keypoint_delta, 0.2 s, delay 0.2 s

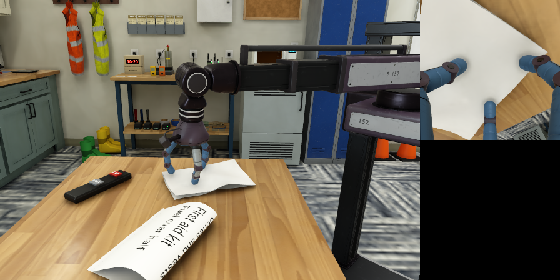R -51 334 752, -5 99 11, -36 -12 93, 76, tips 0 -41 147, 42 24 147, -42 24 147. Camera 1260, 0 31 95, 100 -1 0

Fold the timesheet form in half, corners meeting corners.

R490500524516485455515520465t500500500i500500500m499500500
